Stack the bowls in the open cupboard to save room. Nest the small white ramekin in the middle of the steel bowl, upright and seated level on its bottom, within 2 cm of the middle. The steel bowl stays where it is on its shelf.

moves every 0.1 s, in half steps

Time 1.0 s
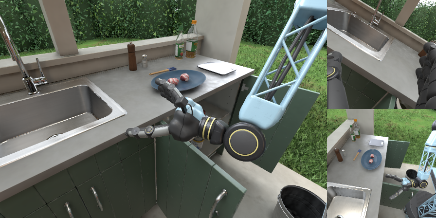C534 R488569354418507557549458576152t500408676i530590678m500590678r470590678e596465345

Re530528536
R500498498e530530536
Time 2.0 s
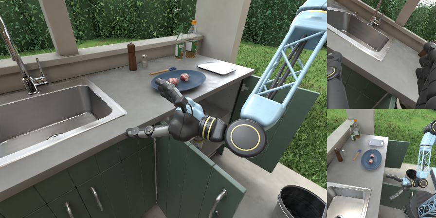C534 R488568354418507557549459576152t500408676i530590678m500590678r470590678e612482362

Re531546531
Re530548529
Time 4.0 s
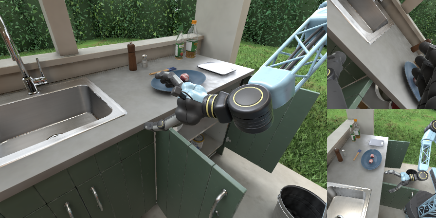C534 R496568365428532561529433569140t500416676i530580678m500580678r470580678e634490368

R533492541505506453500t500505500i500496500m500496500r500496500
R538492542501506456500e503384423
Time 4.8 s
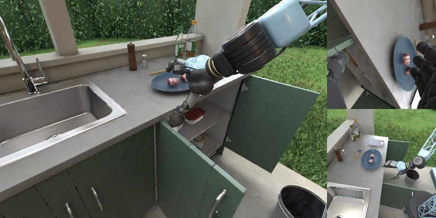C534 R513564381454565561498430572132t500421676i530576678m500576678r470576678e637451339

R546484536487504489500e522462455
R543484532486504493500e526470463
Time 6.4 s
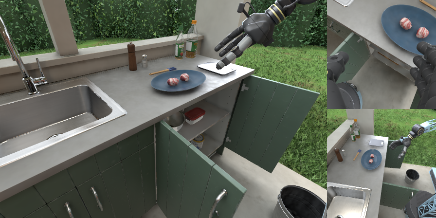C534 R558541404437574523535501594132t500421676i530577678m500577678r470577678e698470333

R567462520490516544500
R560464518494514541500
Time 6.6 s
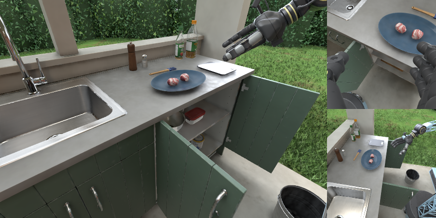C534 R565537406427564526540509591132t500421676i530577678m500577678r470577678e710479329

R549470514496512534500
R529484507499508521500e550554485
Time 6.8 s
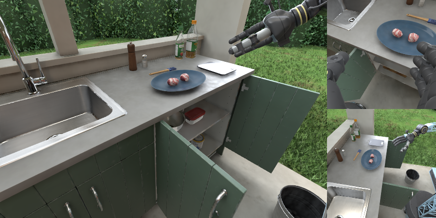C534 R569534408422556528542514589132t500421676i530577678m500577678r470577678e719487327

R511494501e523528494
Re506510500
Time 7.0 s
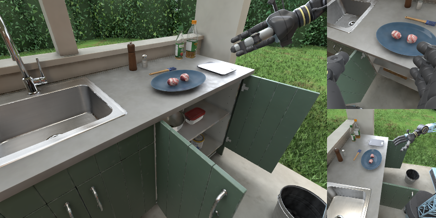C534 R570534408421554529543515589132t500421676i530577678m500577678r470577678e722490326

hold
hold
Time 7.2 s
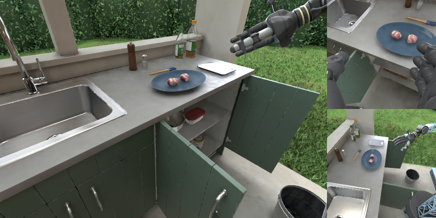C534 R570534408421554529543515589132t500421676i530577678m500577678r470577678e722491326

hold
R500502500
R500502502
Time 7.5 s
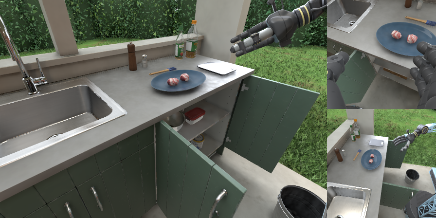C534 R570534408421555529543515589132t500421676i530577678m500577678r470577678e722491326

R501504504502500500500
R500506506503502497500
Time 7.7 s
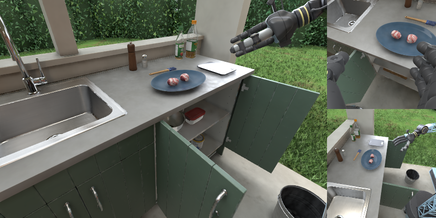C534 R570534408421554529543514589132t500421676i530577678m500577678r470577678e722491326

R498508509503502495500
R498508509505502495500e491490504
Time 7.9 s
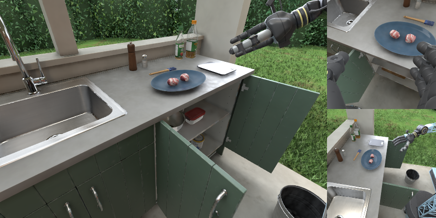C534 R570535409422555530544513589132t500421676i530577678m500577678r470577678e721489326

R499510513505502495500
R501512512505502495500
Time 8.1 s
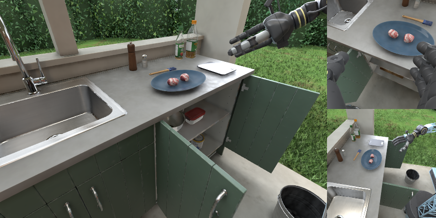C534 R570536411424556532544510589132t500421676i530577678m500577678r470577678e720489327

R500514515506502492500e485488506
R500514516508502492500
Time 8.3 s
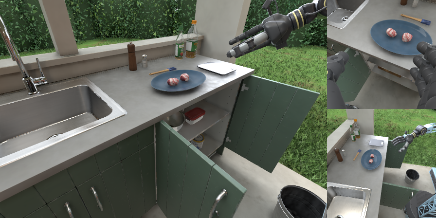C534 R570537412425557533545508589132t500421676i530577678m500577678r470577678e719487327

R499514519508502492500
R499514519510502491500e483482506
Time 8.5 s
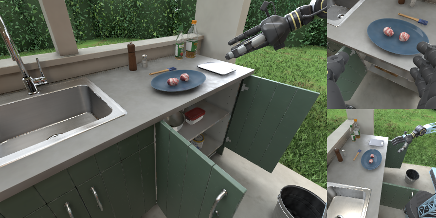C534 R570539414427559535546503589132t500421676i530577678m500577678r470577678e717486328

R499516521510502489500e484486508
R502516524512502489500e481482507
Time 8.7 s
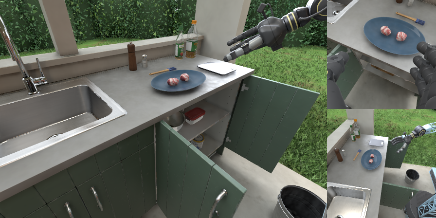C534 R570541416430560538546498589132t500421676i530577678m500577678r470577678e715485329

R500514525512502489500e476476504
R500514525514502488500e474474504
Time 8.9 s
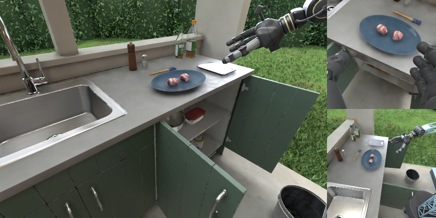C534 R570543419432561541547493588132t500421676i530577678m500577678r470577678e713483330

R500514525514500488500
R501514527515500488500
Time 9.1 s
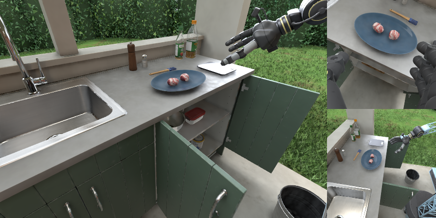C534 R570544421434562543546488588132t500421676i530577678m500577678r470577678e711481330

R499512529515500488500e470470504
R499510527517500485500e470472504
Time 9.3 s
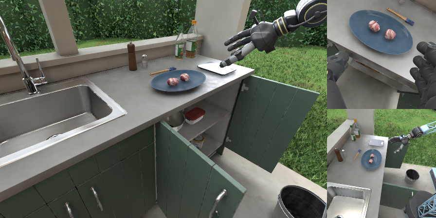C534 R570546425437562547545480587132t500421676i530577678m500577678r470577678e708478331

R501508529517500485500e470472504
R499506529517500487500e468468502
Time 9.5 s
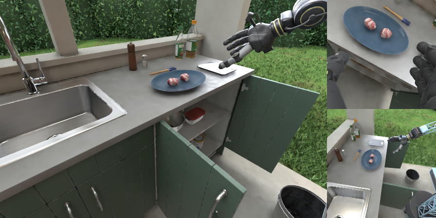C534 R570547428441563551543472586132t500421676i530577678m500577678r470577678e705475332

R499504529519500487500e466468503
R500502531519498485500e465468501
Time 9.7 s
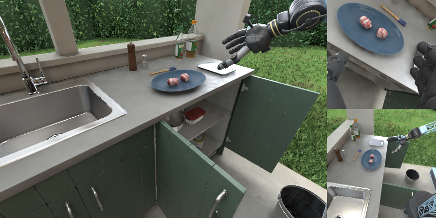C534 R570547431443562553542467584132t500421676i530577678m500577678r470577678e702472332

R497500530521496484500e463470501
R497498530521496484500e463470499
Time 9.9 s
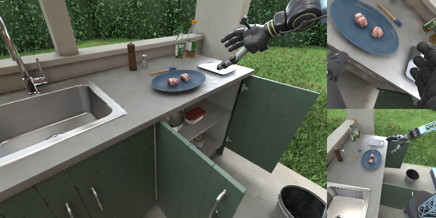C534 R570547435446561558538456581132t500421676i530577678m500577678r470577678e698469332

R497496528521496484500e463468499
R496490526521494484500e462468497
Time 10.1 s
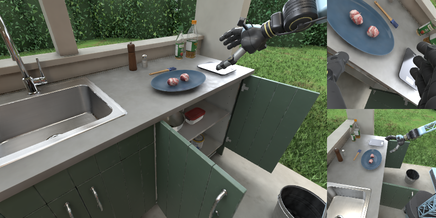C534 R570547438448559562534448578132t500421676i530577678m500577678r470577678e694466332

R494488526523494484500e462470497
R494488524523494484500e462472497
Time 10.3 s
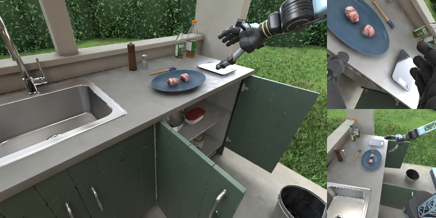C534 R570546440450558564530442576132t500421676i530577678m500577678r470577678e690463332

R491486523523492484500e462470495
R491484521523490484500e461470493
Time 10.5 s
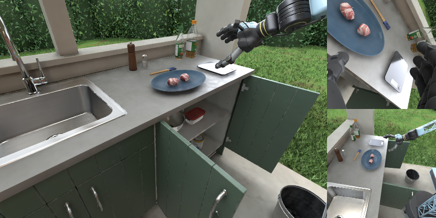C534 R568544444451555568523433570132t500421676i530577678m500577678r470577678e686460331

R493482520523490484500e459470492
R490480519522490482500e456468489
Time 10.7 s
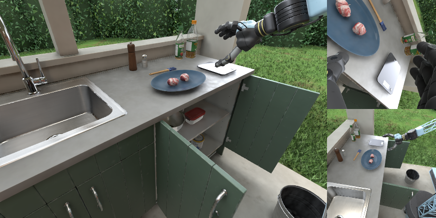C534 R568542446452552571516426565132t500421676i530577678m500577678r470577678e681456331

R490480517522488480500e451464486
R493482514518490481500e446460481
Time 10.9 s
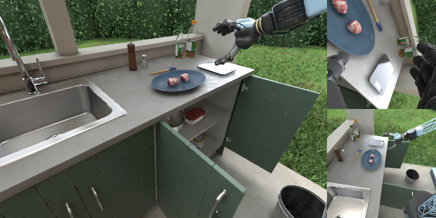C534 R567540448453550572507420560132t500421676i530577678m500577678r470577678e676453329

R501486510513496484500e442456476
R512494505503504489500e439456472
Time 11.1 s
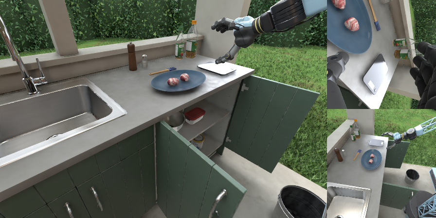C534 R566539449453549573502418557132t500421676i530577678m500577678r470577678e670448327

R521504501493512496500e440456468
R532508498483522504500e444460465
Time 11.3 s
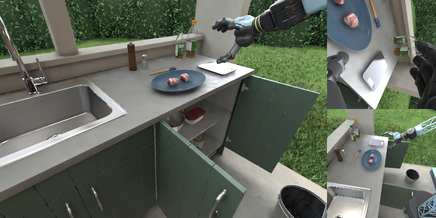C534 R568539450457551575502418557132t500421676i530577678m500577678r470577678e665444324

R538510494480528509500e448464466
R537508493481530513500e452468467
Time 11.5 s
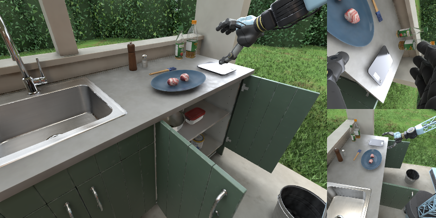C534 R573540449463555575511423563132t500421676i530577678m500577678r470577678e660441321

R535504491481528515500e457470468
R535502493483528515500e461472467
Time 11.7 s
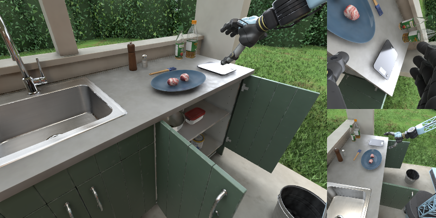C534 R575541448466557575519426565132t500421676i530577678m500577678r470577678e656438318

R535498493484530517500e463474468
R533496492486530516500e465476468
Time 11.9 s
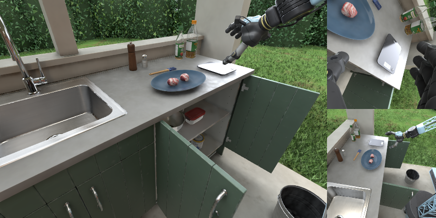C534 R580541448471560574533433567132t500421676i530577678m500577678r470577678e653436315

R532490490486528518500e466476465
R532488490488528518500e468478465
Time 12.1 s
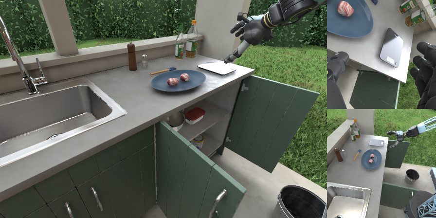C534 R584540447475562574544439566132t500421676i530577678m500577678r470577678e650433311

R533484492490530519500e471480466
R531480492491530521500e473482466
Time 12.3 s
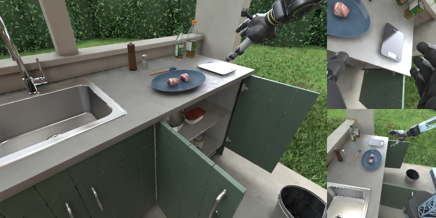C534 R587538446478563574555445563132t500421676i530577678m500577678r470577678e647431308

R531478490491528521500e475482465
R529476491493528522500e477484465
